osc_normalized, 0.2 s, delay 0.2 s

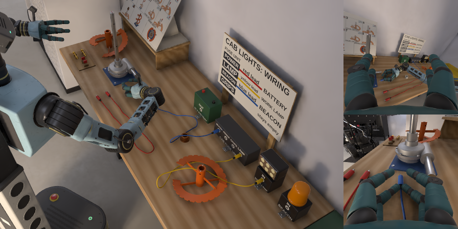R 591 -92 27, 30 90 -33, 95 -32 0, 23, tips 19 -20 131, 19 19 131, -19 9 129, -19 -9 129. L 436 89 361, 53 -84 -7, -79 -53 31, 112, tips 19 66 131, 19 -66 131, -19 -66 131, -19 66 131. Base. Camera -453 -914 1180, 61 34 -72, 50 -87 1

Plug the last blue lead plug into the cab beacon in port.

[-0.009, -0.064, 0.133, -0.091, 0.031, -0.071, 0.58, 0.000, 0.000, 0.000, 0.000, 0.000, 0.000, 0.000, 0.000, 0.000, 0.000, 0.000, 0.000, 0.000, 0.000, 0.000, 0.000, 0.000, 0.000, -1.00, 0.000, 0.000, 0.000, 0.000, 0.000, 0.000, 0.000, 0.000, 0.000, 0.000, 0.000, 0.000, 0.000, 0.000, 0.000]
